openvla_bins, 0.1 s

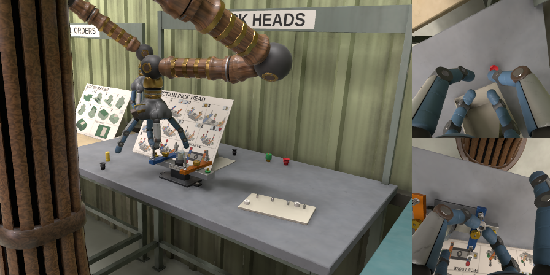R -187 36 1332, -3 96 26, -34 -26 91, 12, tips 0 -16 163, 122 0 174, 0 16 163, -121 0 174. L -294 -119 1812, -3 96 26, 30 -24 92, 42, tips 0 31 179, 31 0 178, 0 -30 179, -30 0 179. Base. Camera 507, 3 -96 -26

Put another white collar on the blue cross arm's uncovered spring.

128 132 129 128 128 128 0 128 128 128 128 128 128 128 128 128 128 128 128 128 128 128 128 128 128 55 128 128 128 128 128 128 128 128 128 128 128 128 128 128 128
